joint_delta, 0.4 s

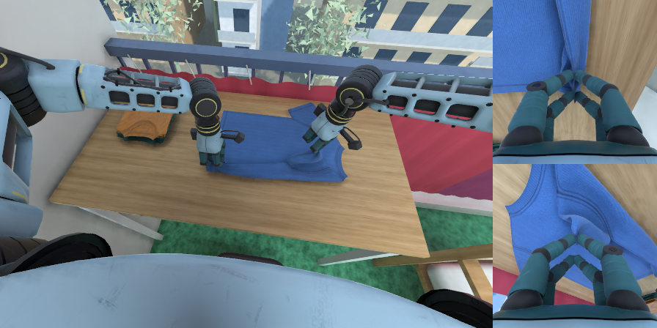R joints 101 41 -115 102 -88 63 107, 491 -143 82, 10 10 -99, -68 74 0, 0, tips 18 -5 132, 19 9 133, -19 3 133, -19 -6 132. L joints 95 41 -114 107 94 -72 64, 410 149 46, -12 0 -99, -99 0 12, 0, tips 18 6 132, 19 -9 133, -19 -8 133, -19 7 132. Torso joints 681. Base. Head 8 60. Camera 120 9 564, 49 7 -87, 14 -99 0

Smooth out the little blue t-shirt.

R463485501448485454472500t500529480i500458468m500461467r500539469 L476473510431550477448500t500470480i500541469m500540469r500461470 B500500500
